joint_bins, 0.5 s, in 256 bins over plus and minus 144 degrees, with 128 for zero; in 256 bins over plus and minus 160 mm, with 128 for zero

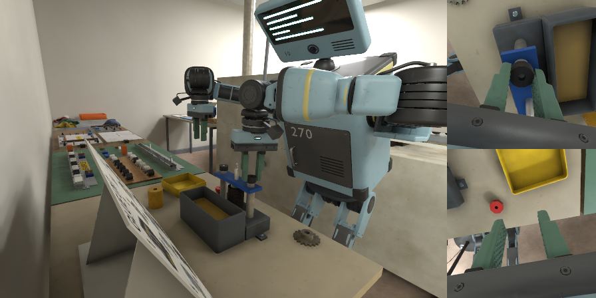R joints 126 55 -93 114 101 -95 59, 439 -259 208, 0 0 -100, 1 -100 0, 39. L joints 118 23 -92 99 -85 88 -39, 473 59 157, 1 -2 -100, 91 -42 2, 26. Torso joints 446. Base. Camera 874 472 369, -58 -78 -24, -80 59 2

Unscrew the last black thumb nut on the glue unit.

128 128 128 128 128 128 128 91 130 128 126 128 130 127 184 37 128 128 128 128
